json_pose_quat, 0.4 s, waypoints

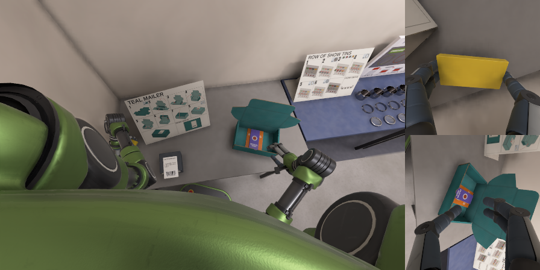R 380 -248 229, 54 45 -71, 54 46 71, 39, tips 0 -29 145, 12 27 147, -12 27 146. L 273 514 42, 0 -1 -100, -99 14 0, 109, tips 0 62 145, 12 -64 146, -12 -64 146. Base. Camera 88 15 968, 37 9 -92, 24 -97 0
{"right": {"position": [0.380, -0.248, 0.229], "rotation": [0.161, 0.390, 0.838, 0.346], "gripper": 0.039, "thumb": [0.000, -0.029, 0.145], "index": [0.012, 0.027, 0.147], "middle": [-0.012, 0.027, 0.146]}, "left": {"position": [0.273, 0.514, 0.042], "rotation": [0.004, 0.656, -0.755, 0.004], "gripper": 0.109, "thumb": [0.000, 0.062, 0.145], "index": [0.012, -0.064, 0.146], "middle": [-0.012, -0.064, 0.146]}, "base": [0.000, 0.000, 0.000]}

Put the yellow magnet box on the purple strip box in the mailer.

{"right": {"position": [0.380, -0.249, 0.229], "index": [0.012, 0.028, 0.147]}, "left": {"position": [0.271, 0.405, 0.108], "rotation": [0.001, 0.432, -0.902, 0.000], "gripper": 0.095, "thumb": [0.000, 0.044, 0.147], "index": [0.012, -0.047, 0.149], "middle": [-0.012, -0.049, 0.149]}}
